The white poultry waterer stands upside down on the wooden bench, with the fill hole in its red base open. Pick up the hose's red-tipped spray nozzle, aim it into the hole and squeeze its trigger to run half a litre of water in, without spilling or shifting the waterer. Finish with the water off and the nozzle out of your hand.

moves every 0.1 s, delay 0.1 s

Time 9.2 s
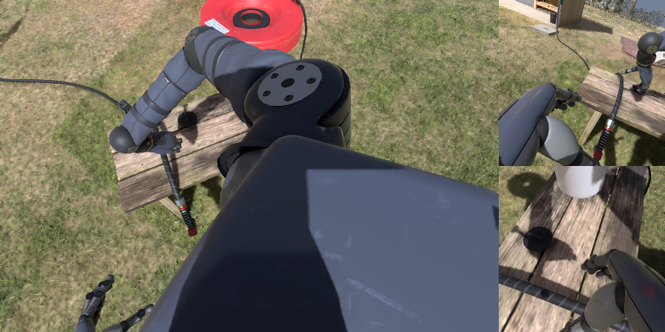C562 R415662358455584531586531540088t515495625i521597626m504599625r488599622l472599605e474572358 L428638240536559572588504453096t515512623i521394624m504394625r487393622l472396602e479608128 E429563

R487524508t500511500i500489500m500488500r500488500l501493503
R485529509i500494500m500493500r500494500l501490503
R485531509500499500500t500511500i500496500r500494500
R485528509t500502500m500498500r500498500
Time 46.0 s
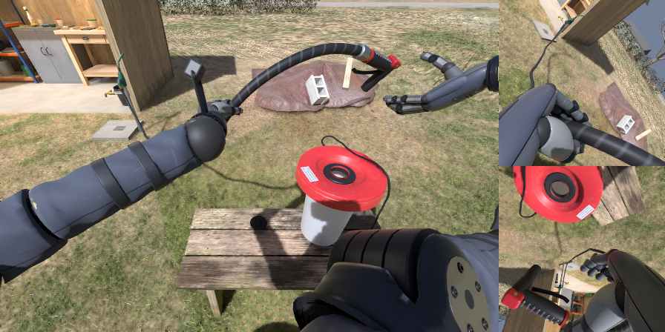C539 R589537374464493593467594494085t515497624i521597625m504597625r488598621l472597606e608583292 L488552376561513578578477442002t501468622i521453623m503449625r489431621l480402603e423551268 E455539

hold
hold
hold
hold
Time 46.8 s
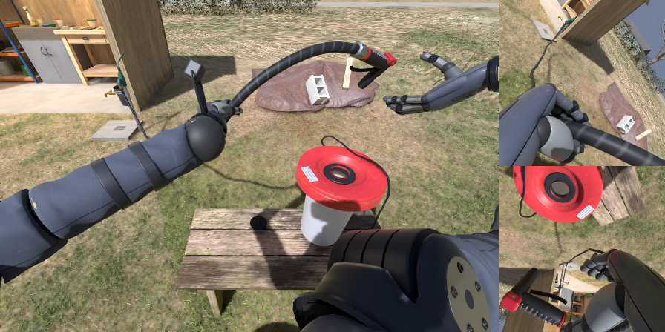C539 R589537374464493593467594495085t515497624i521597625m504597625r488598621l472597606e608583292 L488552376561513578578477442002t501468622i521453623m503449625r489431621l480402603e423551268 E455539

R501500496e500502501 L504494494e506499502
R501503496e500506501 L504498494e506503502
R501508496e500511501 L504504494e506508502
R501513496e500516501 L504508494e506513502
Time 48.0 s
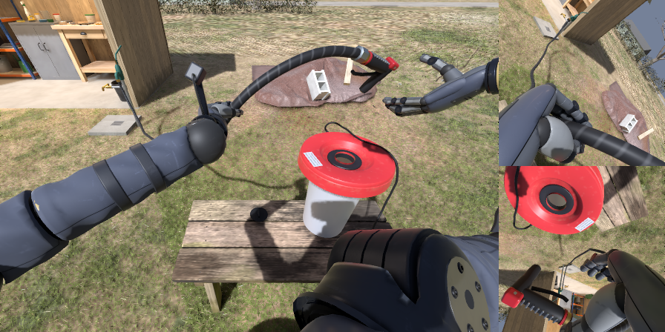C539 R589538374464493593467594495085t515497624i521597625m504597625r488598621l472597606e608584291 L488553376561513578578477442002t501468622i521453623m503449625r489431621l480402603e423551268 E455539

R500520497e500522500 L503515495e506520502
R500520497e500522500 L503516495e505520502
R501521497e500522500 L504516495e505520502
R501519497e500521500 L504514495e506519502
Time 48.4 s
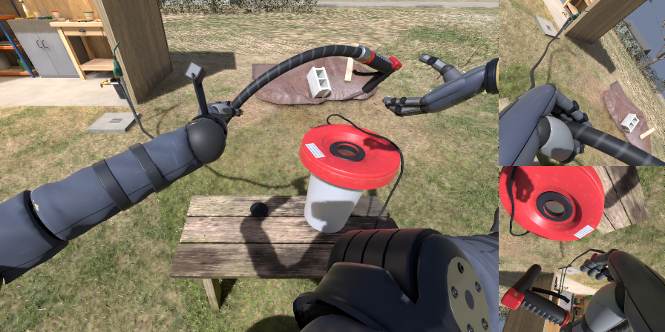C539 R589538374464493593467594495085t515497624i521597625m504597625r488598621l472597606e608584291 L488553376561513578578477442002t501468622i521453623m503449625r489431621l480402603e423552268 E455539

R501519497e500521500 L504514495e506518502
R500519497e500521500 L503515495e505519502
R500518497e500521500 L503514495e505519502
R500518497e500520500 L503513495e505518502
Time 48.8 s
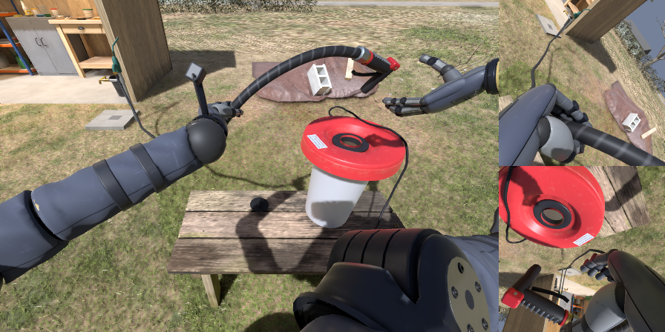C539 R589538374464493593467594495085t515497624i521597625m504597625r488598621l472597606e608584291 L488553376561513578578477442002t501468622i521453623m503449625r489431621l480402603e423552268 E455539

R501518497e500520500 L503513495e505518502
R501518497e500520500 L503513495e505518502
R500518497e500520500 L503514496e506518502
R500518498e500520500 L503514496e506518502
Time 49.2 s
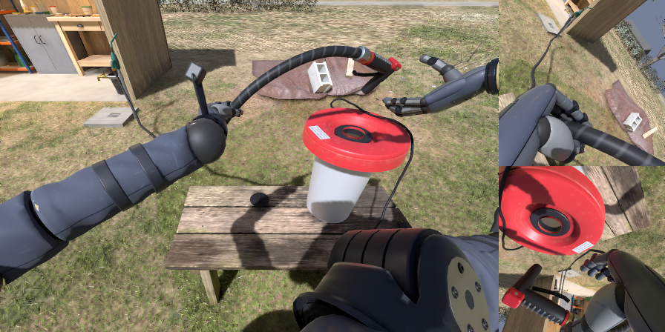C539 R589538374464493593467594495085t515497624i521597625m504597625r488598621l472597606e608584292 L488553376561513578578477442002t501468622i521453623m503449625r489431621l480402603e423552268 E455539

R500518498e500520500 L503514496e506518502
R500518498e500520500 L503513495e505517502
R500517497e500519501 L503512495e505517502
R501514497e501517502 L503509496e506515502
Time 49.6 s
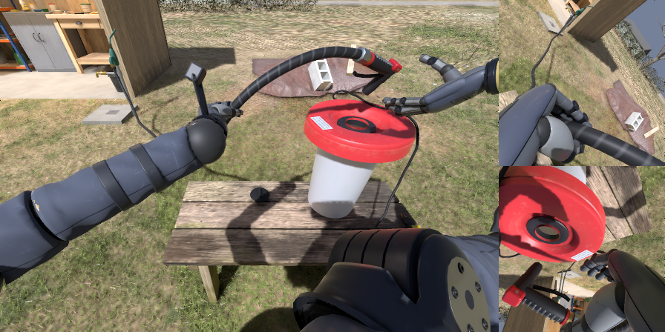C539 R589538374464493593467594495085t515497624i521597625m504597625r488598621l472597606e608584292 L488553376561513578578477442002t501468622i521453623m503449625r489431621l480402603e423552268 E455539

R501509498e501513503 L503505496e506511502
R500504498e500507503 L503500496
hold
hold
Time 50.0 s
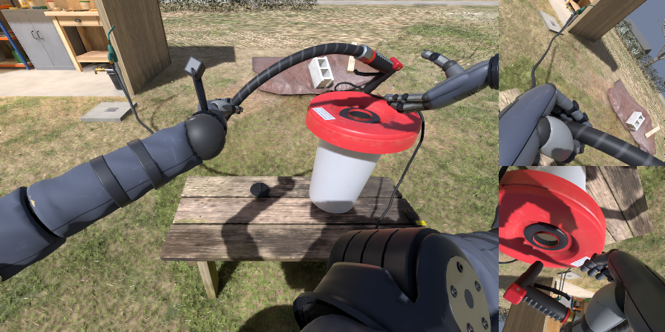C539 R589536374464493593467594495085t515497624i521597625m504597625r488598621l472597606e608582293 L488551376561513578578477442002t501468622i521453623m503449625r489431621l480402603e423550268 E455539

hold
hold
hold
hold
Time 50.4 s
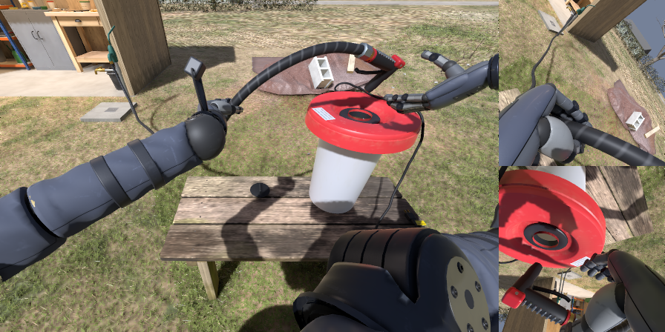C539 R589536374464493593467594495085t515497624i521597625m504597625r488598621l472597606e608582293 L488551376561513578578477442002t501468622i521453623m503449625r489431621l480402603e423550268 E455539

hold
L503494496
hold
hold
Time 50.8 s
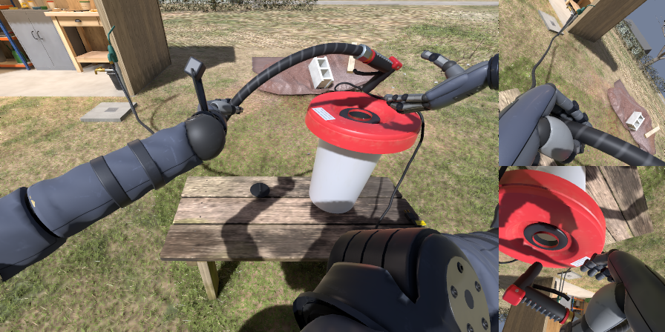C539 R589536374464493593467594495085t515497624i521597625m504597625r488598621l472597606e608582293 L488552376561513578578477442002t501468622i521453623m503449625r489431621l480402603e423550268 E455539

hold
hold
hold
R498499502t500505500i500495500m500494500r500494500l500496502
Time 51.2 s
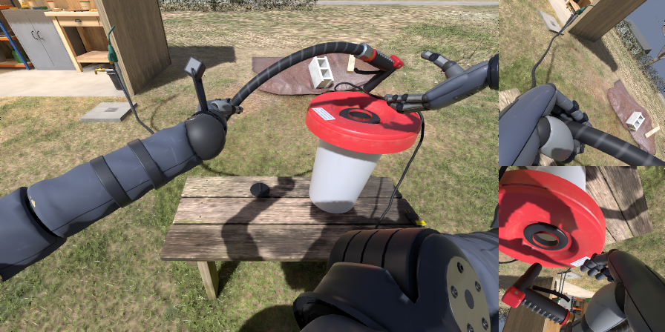C539 R589536374464493593467594495085t515497624i521597625m504597625r488598621l472597606e608582293 L488551376561513578578477442002t501468622i521453623m503449625r489431621l480402603e423550268 E455539

R496499508501501500500
R493499516i500495500m500495500r500495500l500496502
R490500522501502501500t500504500r500498500
R488500527501503501500t501516500i500492500m500496500
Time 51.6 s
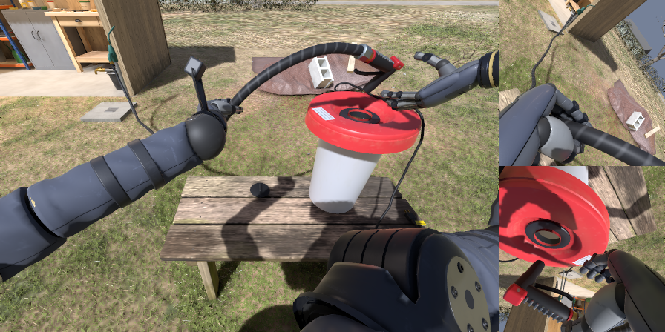C539 R587536378465492593467594495075t515502625i521592625m504591625r488592621l472593608e608582295 L488551376561513578578477442002t501468622i521453623m503449625r489431621l480402603e423550268 E455539

R487499529502502501500t500504500i500498500m500498500
R487499529502502501500t500497500i500501500m500500501e494497518
R488499528501502501500t500497500i500499500m500497500r500495500l500496501e492498520
R490498525501502501500t500506500i500496500m500498500
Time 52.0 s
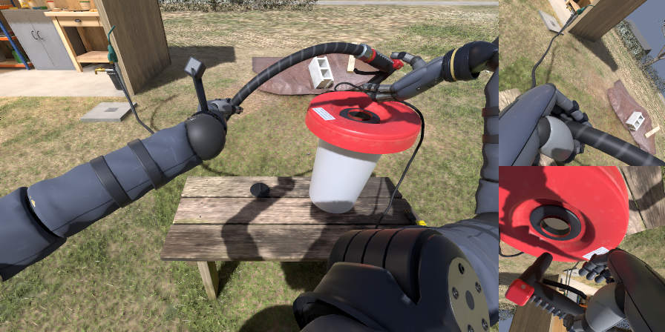C539 R582536391468490594465594498066t515508625i521588626m504589625r488591621l472592608e606580301 L488551376561513578578477442002t501468622i521453623m503449625r489431621l480402603e423550268 E455539

R492497521t500501500i500498500m500497500r500497500l500497501
R493497516t500510500i500495500m500497500r500495500l500495500
R495497513t500498500i500499500m500498500r500499500l500499500
R497497509i500501500
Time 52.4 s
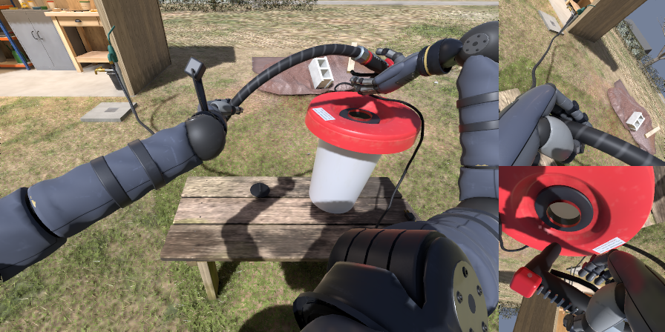C539 R578536402470489595464593499060t515511625i521585626m504586625r488586621l473587609e604577307 L488552376561513578578477442002t501468622i521453623m503449625r489431621l480402603e423550268 E455539

R498497505t500495499i500502500
hold
Rt500499500
hold
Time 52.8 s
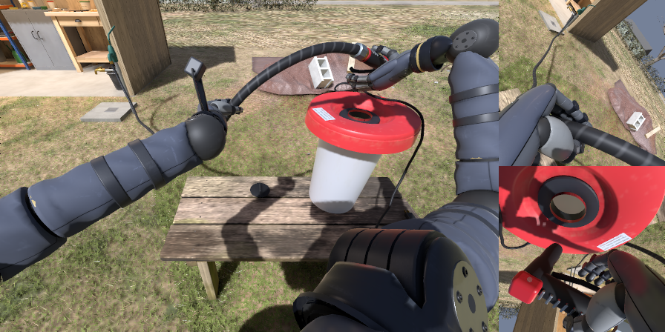C539 R577536405470489595464593499062t515508624i521585626m504585625r488586621l472588609e604575309 L488552376561513578579477442002t501468622i521453623m503449625r489431621l480402603e423550268 E455539

Rt500501500
hold
hold
R500498498
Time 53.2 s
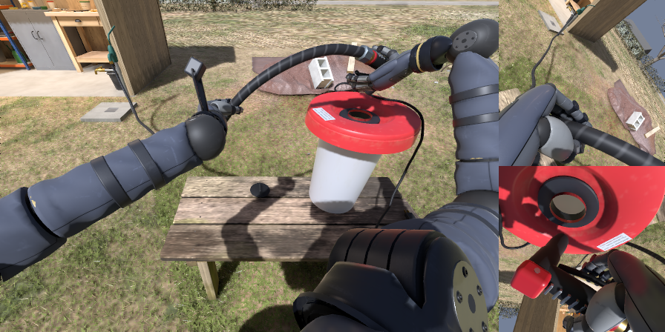C539 R577536405470489595464593499062t515508624i521585626m504585625r488586621l472588609e604575308 L488552376561513578578477442002t501468622i521453623m503449625r489431621l480402603e423550268 E455539

R499498499
hold
hold
hold
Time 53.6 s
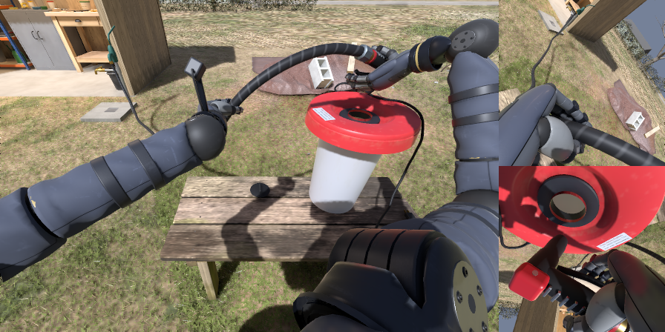C539 R577536406470489595464593499062t515509624i521585626m504585625r488586621l472588609e604575309 L488552376561513578578477442002t501468622i521453623m503449625r489431621l480402603e423550268 E455539

hold
hold
hold
Rt500506500i500495500m500495500r500495500l500495500
